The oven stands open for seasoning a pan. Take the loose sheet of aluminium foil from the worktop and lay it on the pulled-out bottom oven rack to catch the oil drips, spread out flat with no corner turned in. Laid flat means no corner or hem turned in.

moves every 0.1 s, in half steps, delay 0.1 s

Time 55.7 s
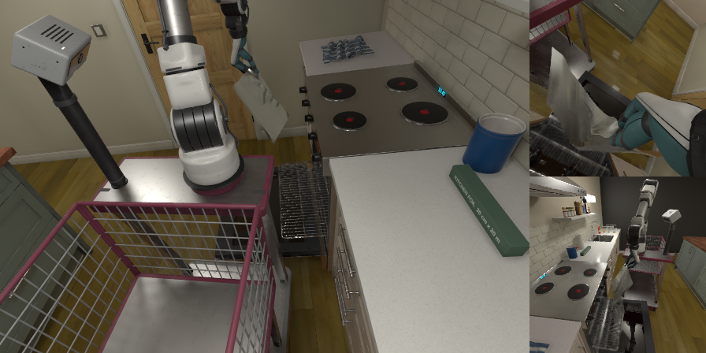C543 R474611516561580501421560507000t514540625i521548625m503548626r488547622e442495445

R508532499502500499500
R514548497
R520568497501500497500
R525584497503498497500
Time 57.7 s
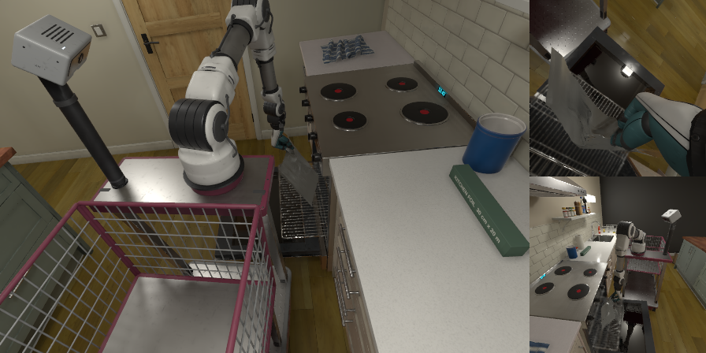C543 R503710515567574509426566508000t514540625i521548625m503548626r488547622e481559496

R501588497503498497500e520588518
R476574498502498495500e491576521
R454552498500498494500
R444536499
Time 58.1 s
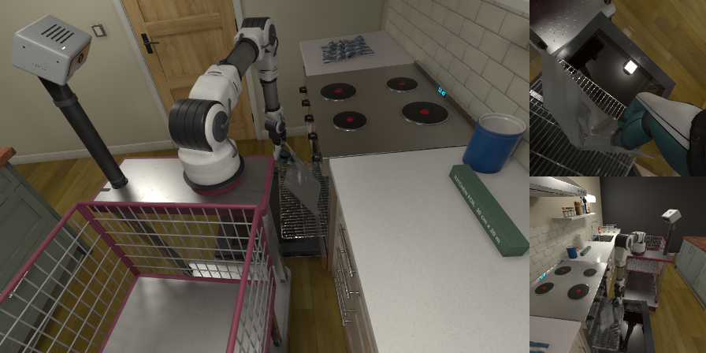C543 R500727514569572510428569508000t514540625i521548625m503548626r488547622e479576501

R440530499500500496500
R440532499500500494500
R449540500501500491500
R460552500500500487500
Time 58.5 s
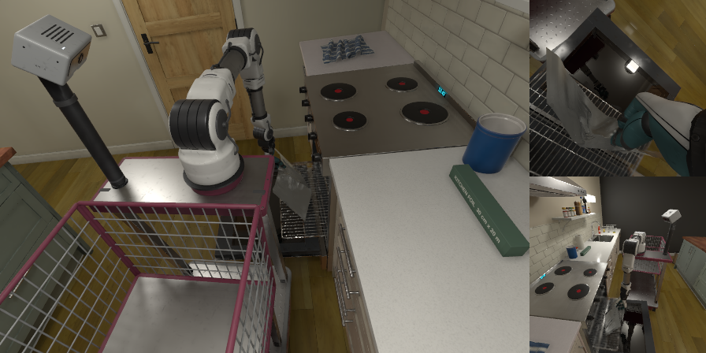C543 R488735515572568510431572508000t514540625i521548625m503548626r488547622e465584506

R480562499499500485500
R499568498498500484500e426588506
R519568499498500484500
R530566500500498483500
